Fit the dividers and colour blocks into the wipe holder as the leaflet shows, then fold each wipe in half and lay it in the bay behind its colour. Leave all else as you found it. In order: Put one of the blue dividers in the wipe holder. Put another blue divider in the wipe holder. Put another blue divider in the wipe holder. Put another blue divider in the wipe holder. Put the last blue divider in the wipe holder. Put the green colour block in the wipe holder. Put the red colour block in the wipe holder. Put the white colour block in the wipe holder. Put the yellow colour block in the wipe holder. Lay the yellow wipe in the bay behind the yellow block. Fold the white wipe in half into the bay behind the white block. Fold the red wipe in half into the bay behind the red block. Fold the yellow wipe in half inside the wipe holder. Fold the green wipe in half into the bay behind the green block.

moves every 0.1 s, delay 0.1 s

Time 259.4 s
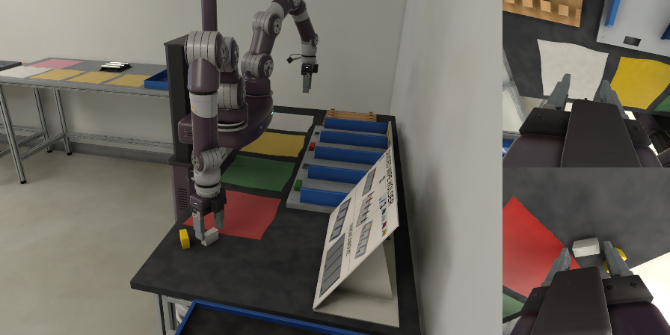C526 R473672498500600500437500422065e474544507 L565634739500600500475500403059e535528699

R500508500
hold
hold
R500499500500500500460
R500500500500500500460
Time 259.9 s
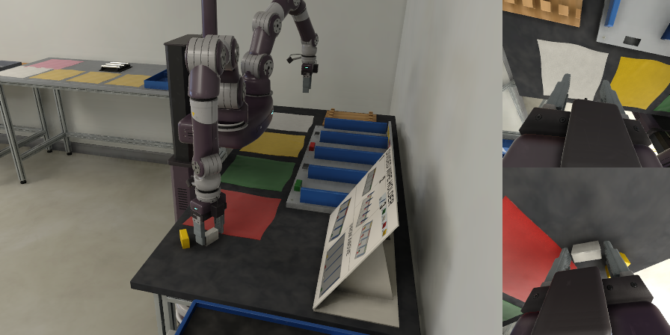C526 R473675498500600500437500423065e474548507 L565634739500600500475500403059e535528699

R500500500500500500460
R500500500500500500490
R500500500500500500490
R500500500500500500490
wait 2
R500489499
R501478500
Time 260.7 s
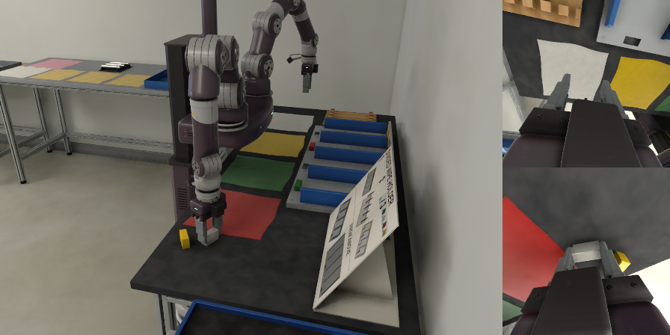C526 R473674498500600500437500423049e474548507 L565634739500600500475500403059e535528699

R502478501
R504483502501499500500
R505484502
R506485502500499500500
R506485502500499499500
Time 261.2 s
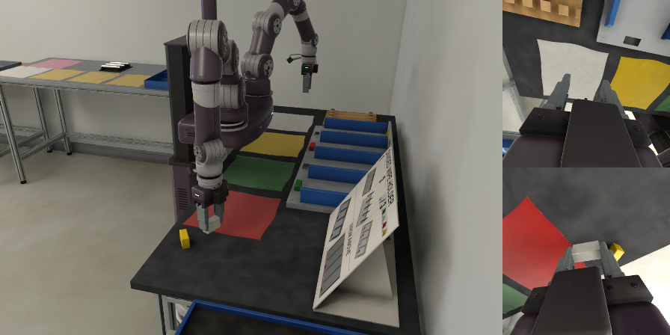C526 R475664498499600500437500422049e476538507 L565634739500600500475500403059e535528699

R506486504500498499500
R511491506501497500500
R517495507501496500500
R521497508500496499500
R522499510500496499500
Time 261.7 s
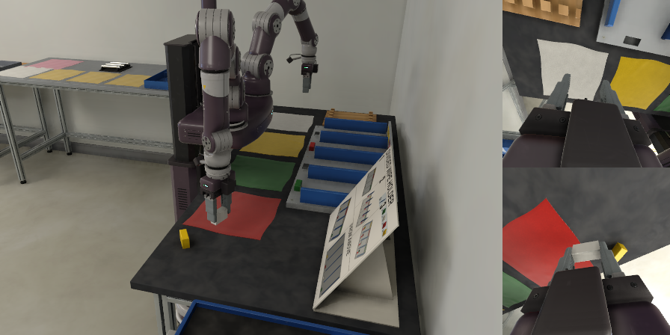C526 R481658501500600500442500419049e481532509 L565634739500600500475500403059e535528699

R526499512500494500500
R536499516500492500500
R545499520500490499500
R549499522500489499500
R549499522501489499500
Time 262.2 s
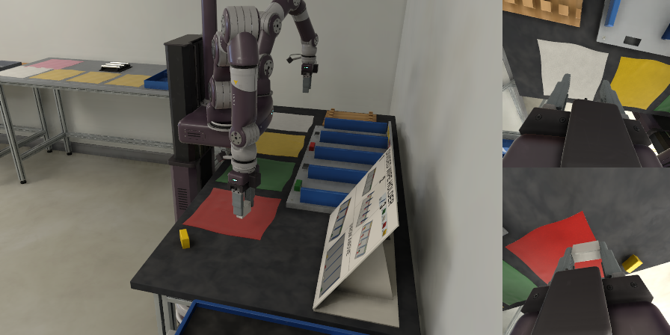C526 R500657509499600500453499412049e496531517 L565634739500600500475500403059e535528699

R549500521501489499500
R547501521501490499500
R544500522501490499500
R541500525501491499500
R533501534501494499500
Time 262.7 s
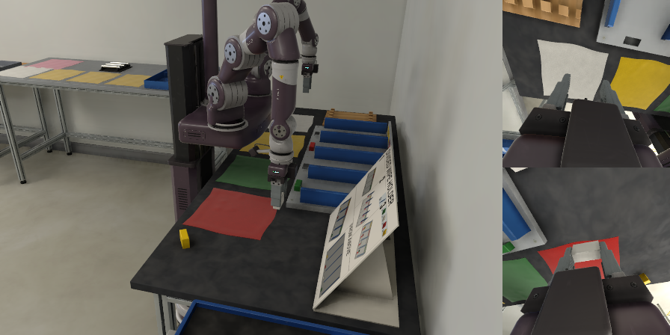C526 R526656521499600500471500404049e518530526 L565634739500600500475500403059e535528699

R524501544501497498500
R517501550
R512502553500499499500
R510503553
R509503552
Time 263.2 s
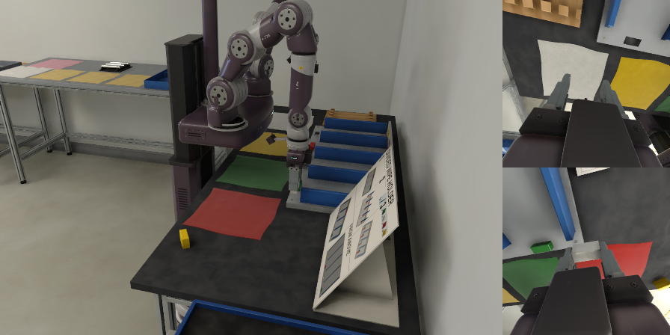C526 R538656546500600500475500403049e529529546 L565634739500600500475500403059e535528699

R509503550
R510503549
R511503549e516503543 Le500501500
R510502546
R508501536
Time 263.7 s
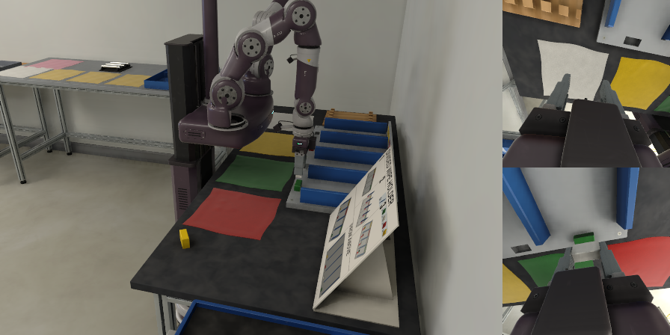C526 R544656574500600500476500403049e535530570 L565634739500600500475500403059e535528699

R506500525
R506499521
R507498521
R508499527
R511499539
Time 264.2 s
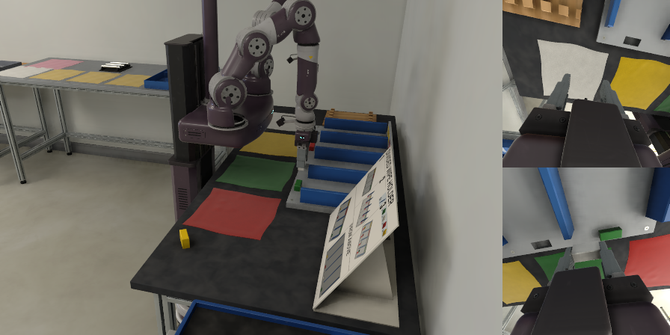C526 R548657588500600500475500403049e536531583 L565634739500600500475500403059e535528699

R513499548
R514499551
R512505546
R508515534
R505523520
